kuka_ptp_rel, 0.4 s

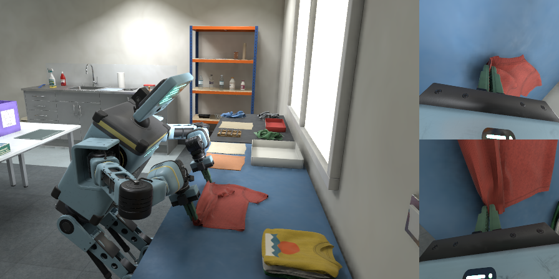R joints 123 51 -96 141 63 -87 2, 418 -186 29, 38 -1 -92, 92 0 38, 4. L joints 113 52 -85 142 61 -93 0, 415 188 28, 38 0 -92, 92 1 38, 4. Torso joints 314. Base. Camera 662 -1271 662, -16 95 -27, 99 17 2

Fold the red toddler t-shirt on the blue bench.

R: PTP_REL {A1 -0.32, A2 -0.04, A3 -0.21, A4 0.32, A5 -0.30, A6 -0.13, A7 0.37}
R: GRIP(6.0)
L: PTP_REL {A1 -0.44, A2 0.01, A3 -0.34, A4 0.38, A5 -0.54, A6 -0.04, A7 0.39}
L: GRIP(0.0)
